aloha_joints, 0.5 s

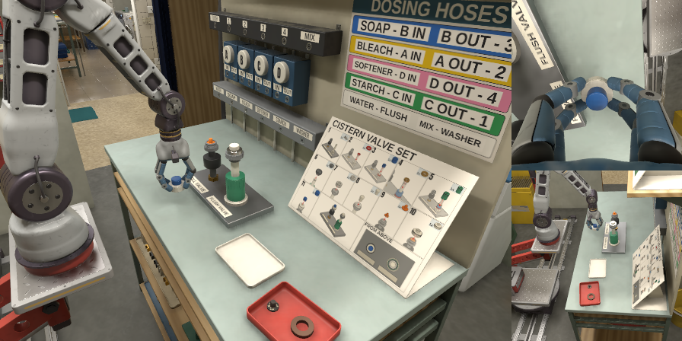R joints -9 10 137 0 33 -157, 635 57 73, 0 0 -100, -97 23 0, 29, tips 19 -23 146, 18 23 146, -18 24 146, -18 -22 146. Torso joints 386. Camera 350 -830 621, 47 73 -49, 84 -54 0
[-0.164, 0.167, 2.395, -0.001, 0.582, -2.743, 0.23, 0.019, -0.023, 0.146, 0.018, 0.023, 0.146, -0.018, 0.024, 0.146, -0.018, -0.022, 0.146, 0.386]

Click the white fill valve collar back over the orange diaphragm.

[-0.186, 0.134, 2.072, -0.009, 0.941, -2.822, 0.11, 0.018, -0.005, 0.140, 0.018, -0.001, 0.138, -0.018, -0.001, 0.137, -0.018, 0.000, 0.137, 0.386]
